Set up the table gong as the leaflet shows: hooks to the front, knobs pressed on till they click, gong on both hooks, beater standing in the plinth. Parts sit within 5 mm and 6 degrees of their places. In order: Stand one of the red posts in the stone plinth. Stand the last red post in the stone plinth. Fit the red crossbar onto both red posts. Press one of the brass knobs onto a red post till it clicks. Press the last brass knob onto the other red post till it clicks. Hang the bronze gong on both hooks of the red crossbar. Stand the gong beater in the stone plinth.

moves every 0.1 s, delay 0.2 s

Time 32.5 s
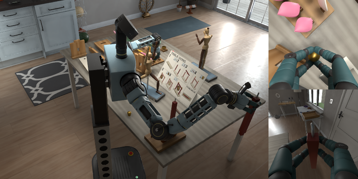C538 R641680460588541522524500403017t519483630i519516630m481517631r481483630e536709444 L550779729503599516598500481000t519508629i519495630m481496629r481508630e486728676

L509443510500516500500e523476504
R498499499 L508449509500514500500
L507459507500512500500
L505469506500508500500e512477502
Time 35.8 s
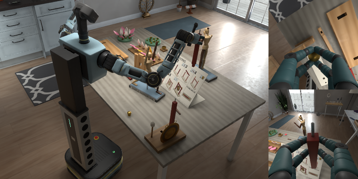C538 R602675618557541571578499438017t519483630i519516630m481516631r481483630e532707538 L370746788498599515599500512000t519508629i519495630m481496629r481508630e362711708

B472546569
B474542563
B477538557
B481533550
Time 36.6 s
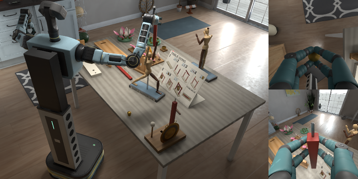C538 R539675686528541587595499470017t519483630i519516630m481516631r481483630e500707589 L262746762493599514588500547000t519508629i519495630m481496629r481508630e280711683

B498504507
hold
hold
hold
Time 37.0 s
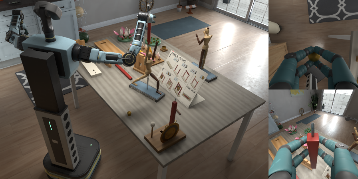C538 R531675692525541588596499473017t519483630i519516630m481516631r481483630e494707595 L251746757492599513586500550000t519508629i519495630m481496629r481508630e270711677

hold
hold
hold
hold
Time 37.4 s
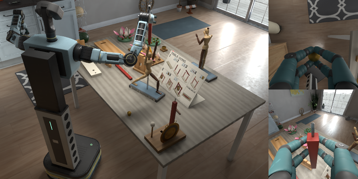C538 R532675692524541588596500473017t519483630i519516630m481516631r481483630e495707595 L252745757492599513586500550000t519508629i519495630m481496629r481508630e270711677

hold
R490505504500498500500
R477510510500496500500
R462517517500494500500
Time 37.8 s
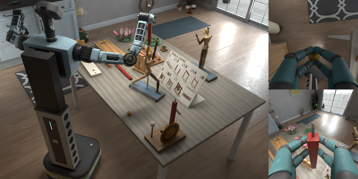C538 R532676692524541588596500473017t519483630i519516630m481516631r481483630e495707595 L252745757492599513586500550000t519508629i519495630m481496629r481508630e270711677

R453522522500493500500
R448525526500492500500e495519509
R446526527500491501500
R446526527501490501500
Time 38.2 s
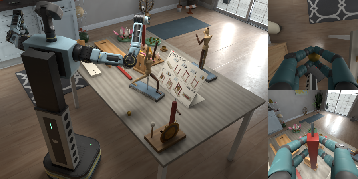C538 R519682699518541589598499480017t519483630i519516630m481516631r481483630e494710595 L252745757492599513586500550000t519508629i519495630m481496629r481508630e270711677

R446526527500490500500
R446526526500490500500
R446525526500491500500
R446526527501491501500e488519523
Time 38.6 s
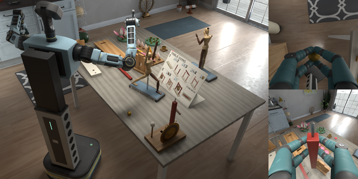C538 R499692709508541591600499491017t519483630i519516630m481516631r481483630e492717599 L252745757492599513586500550000t519508629i519495630m481496629r481508630e270711677

R446526527501491501500e486520526
R445526527500490500500
R446525527500490500500
R446525526500491500500
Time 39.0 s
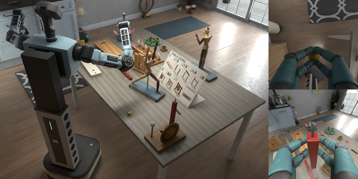C538 R479701720498541591600500502017t519483630i519516630m481516630r481483630e488723606 L252746757492599513586500550000t519508629i519495630m481496629r481508630e270711677

R446526526500491501500
R447526526501491500500
R447526527501491500500
R447526527501491500500e473514528
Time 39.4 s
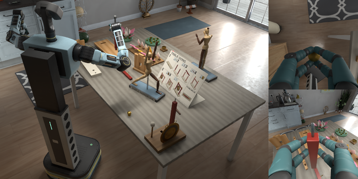C538 R459711730488541590599500513017t519483630i519516630m481516630r481483630e483728616 L252745757492599513586500550000t519508629i519495630m481496629r481508630e270711677

R447525527500491500500e471512529
R446526527500491501500
R447526527500491501500
R447526526500491500500
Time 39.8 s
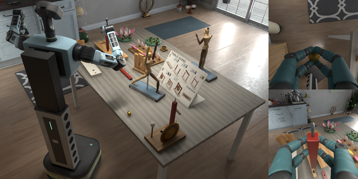C538 R440720741478541589597500524017t519483630i519516630m481516630r481483630e474733626 L251746757492599513586500550000t519508629i519495630m481496629r481508630e270711677

R447526526500491500500
R447526526500491500500
R448526527501491500500
R448526527501491500500
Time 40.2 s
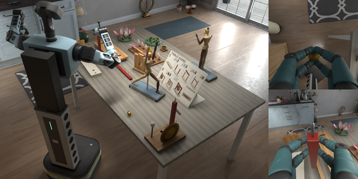C538 R420730751468541585594500535017t519483630i519516630m481516630r481483630e463735635 L251746757492599513586500550000t519508629i519495630m481496629r481508630e270711677

R449526526500492500500e459493526
R451527523500492500500
R456529518500493501500
R468527509
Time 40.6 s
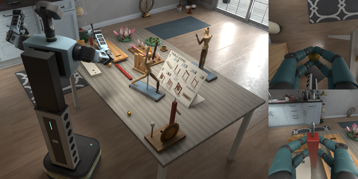C538 R400739761459541581589500545017t519483630i519516630m481516630r481483630e451733644 L251746757492599513586500550000t519508629i519495630m481496629r481508630e270711677

R480524501
R491515497500500500500
hold
hold
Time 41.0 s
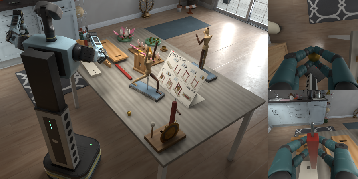C538 R388749765455541579587500550017t519483630i519516630m481516630r481483630e440732649 L251746758492599513586500550000t519508629i519495630m481496629r481508630e270711677

hold
hold
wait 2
R502498497
hold
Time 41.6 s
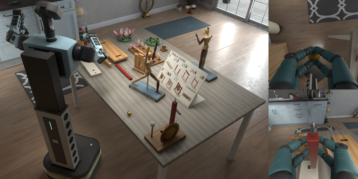C538 R388750765455541579587500550017t519483630i519516630m481516630r481483630e439732648 L251746758492599513586500550000t519508629i519495630m481496629r481508630e270711677

R502498497
hold
hold
hold
R494501495
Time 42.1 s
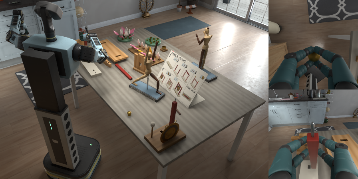C538 R388750764455541579587500550017t519483630i519516630m481516630r481483630e440733648 L251746757492599513586500550000t519508629i519495630m481496629r481508630e270711677

R487503492
R483504491501500501500
R485504492
R491504494
R496504496
